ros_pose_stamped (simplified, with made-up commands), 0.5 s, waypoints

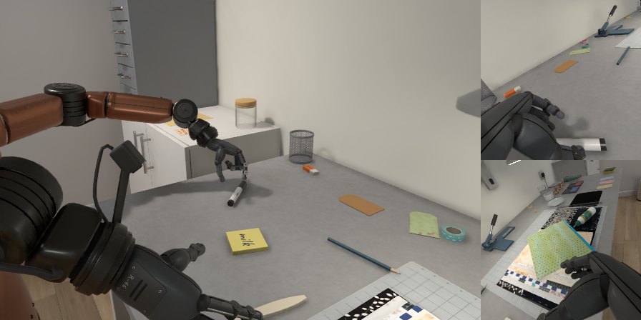R 536 -59 192, 48 73 -48, 66 -66 -36, 81, tips 13 -10 103, 18 89 104, 3 90 105, -11 90 102. L 486 514 63, 17 -49 -85, -94 -33 0, 30, tips 12 -10 104, 13 -69 106, 5 -36 63, -9 -33 55. Camera 583 -371 454, -8 93 -36, 100 8 -1
right_pose: {position: {x: 0.5355, y: -0.0590, z: 0.1917}, orientation: {x: -0.826, y: -0.242, z: -0.386, w: 0.331}}
right_gripper: {position: 0.0806}
right_thumb: {thumb_x: 0.0125, thumb_y: -0.0103, thumb_z: 0.1033}
right_index: {index_x: 0.0178, index_y: 0.0890, index_z: 0.1043}
right_middle: {middle_x: 0.0033, middle_y: 0.0896, middle_z: 0.1053}
right_ring: {ring_x: -0.0106, ring_y: 0.0899, ring_z: 0.1022}
left_pose: {position: {x: 0.4859, y: 0.5143, z: 0.0633}, orientation: {x: 0.784, y: -0.559, z: 0.221, w: 0.156}}
left_gripper: {position: 0.0300}
left_thumb: {thumb_x: 0.0121, thumb_y: -0.0100, thumb_z: 0.1044}
left_index: {index_x: 0.0128, index_y: -0.0689, index_z: 0.1056}
left_middle: {middle_x: 0.0055, middle_y: -0.0363, middle_z: 0.0627}
left_ring: {ring_x: -0.0086, ring_y: -0.0334, ring_z: 0.0555}

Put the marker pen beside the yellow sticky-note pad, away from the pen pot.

right_pose: {position: {x: 0.5357, y: -0.0592, z: 0.1916}, orientation: {x: -0.826, y: -0.242, z: -0.386, w: 0.331}}
left_pose: {position: {x: 0.4978, y: 0.5345, z: 0.0478}, orientation: {x: 0.650, y: -0.709, z: 0.189, w: 0.196}}
left_gripper: {position: 0.0299}
left_thumb: {thumb_x: 0.0122, thumb_y: -0.0098, thumb_z: 0.1044}
left_index: {index_x: 0.0126, index_y: -0.0683, index_z: 0.1058}
left_middle: {middle_x: 0.0055, middle_y: -0.0363, middle_z: 0.0628}
left_ring: {ring_x: -0.0086, ring_y: -0.0336, ring_z: 0.0551}
